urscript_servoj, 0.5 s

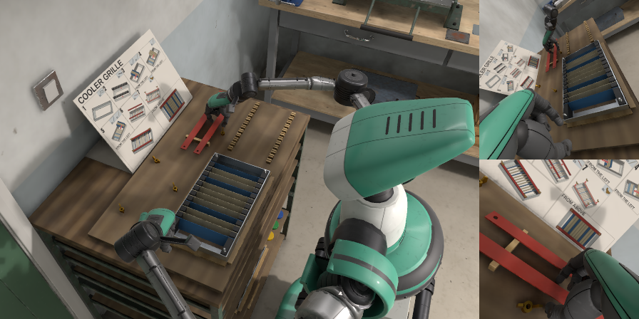R joints 88 63 -76 96 63 -62 37, 622 -304 41, 3 -1 -100, 100 0 3, 19, tips 15 23 125, 15 70 125, 6 44 75, -10 40 66, -21 39 60. L joints 125 73 -94 100 128 -78 -41, 471 257 200, 0 -6 -100, -33 94 -6, 12, tips 15 -28 124, 15 -66 126, 7 -44 74, -10 -40 66, -21 -39 60. Torso joints 202. Base. Camera 121 662 1080, 26 -60 -75, -91 -40 1
servoj([1.5392, 1.0919, -1.3180, 1.6684, 1.0909, -1.0830, 0.6419]) # right
rq_move(206) # right
set_thumb([0.015, 0.023, 0.125]) # right
set_index([0.015, 0.070, 0.125]) # right
set_middle([0.006, 0.044, 0.075]) # right
set_ring([-0.010, 0.040, 0.066]) # right
set_little([-0.021, 0.039, 0.060]) # right
servoj([2.1857, 1.2802, -1.6454, 1.7471, 2.2323, -1.3627, -0.7072]) # left
rq_move(222) # left
set_thumb([0.015, -0.028, 0.124]) # left
set_index([0.015, -0.066, 0.126]) # left
set_middle([0.007, -0.044, 0.074]) # left
set_ring([-0.010, -0.040, 0.066]) # left
set_little([-0.021, -0.039, 0.060]) # left
set_torso([0.202])
set_base([0.000, 0.000, 0.0000])

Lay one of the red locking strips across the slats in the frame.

rq_move(241) # right
set_thumb([0.015, 0.033, 0.125]) # right
set_index([0.015, 0.061, 0.126]) # right
set_thumb([0.015, -0.027, 0.124]) # left
set_index([0.015, -0.066, 0.125]) # left
set_ring([-0.010, -0.041, 0.066]) # left
set_base([0.000, 0.000, 0.0002])
